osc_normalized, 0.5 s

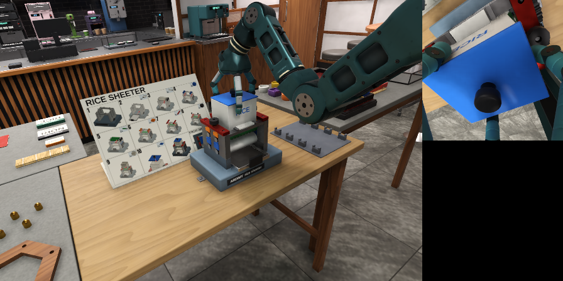R 527 -237 1030, 0 0 -100, -100 -3 0, 101, tips 0 -63 153, 47 27 153, -50 29 153. Base. Camera 224 445 1311, 44 -75 -48, -88 -47 -7

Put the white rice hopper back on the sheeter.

[-0.014, 0.004, 0.216, 0.000, 0.000, 0.000, -0.71, 0.000, -0.085, -0.001, 0.096, 0.059, 0.002, -0.079, 0.053, 0.002, 0.000, 0.000, 0.000]
